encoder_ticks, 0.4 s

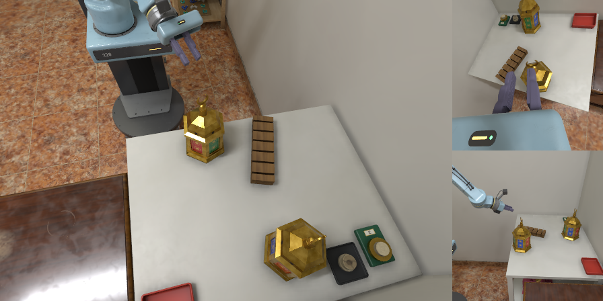R joints -62 23 -48 125 -21 -33 -133, 570 218 304, 81 35 -47, 40 -92 -1, 20. Torso joints 515. Camera 1030 180 707, -45 15 -88, 24 97 5
1345,2306,1507,3471,1809,1671,535,20,515

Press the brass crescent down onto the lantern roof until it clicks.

done
